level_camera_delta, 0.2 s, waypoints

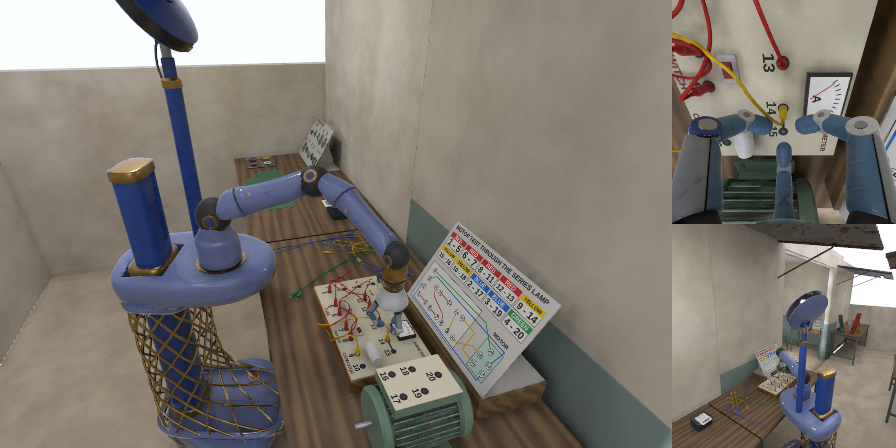R 162 804 838, 0 100 0, 97 0 -23, 28, tips 0 -22 132, 19 11 133, -19 11 133. Base. Camera 909, 0 48 88, 100 -1 0

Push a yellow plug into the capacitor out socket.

R496466510500503501500t500499500i500500500m500500500 B500500500
